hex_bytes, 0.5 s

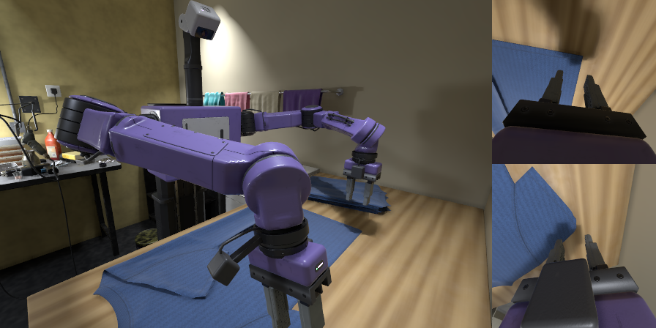R 70 293 230, 17 97 -17, 68 -24 -69, 42. L 361 290 662, 0 100 1, 70 0 -71, 42. Base. Camera 1230, 0 26 97, 100 -1 0

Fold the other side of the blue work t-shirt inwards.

81B8088078008008008E681B7FA8048008008008ED8098007BE
